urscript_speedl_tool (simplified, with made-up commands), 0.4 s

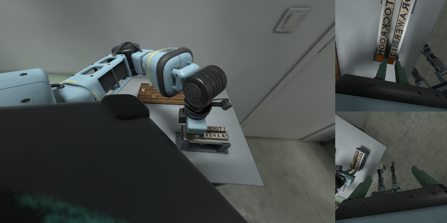R 315 87 -15, 0 100 0, 65 0 -76, 110. L 78 362 196, 0 100 0, -7 0 -100, 22. Base. Head 50 51. Camera 481, 0 78 63, 100 0 0

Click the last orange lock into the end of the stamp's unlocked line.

right: speedl(in_tool([0.000, 0.000, 0.000, 0.00, 0.00, 0.00]), a=5)
right: rq_move(0)
left: speedl(in_tool([0.072, 0.006, -0.186, 0.00, 0.00, 0.00]), a=5)
left: rq_move(204)
set_base([0.000, 0.000, 0.000])
set_head([0.00, 0.00])
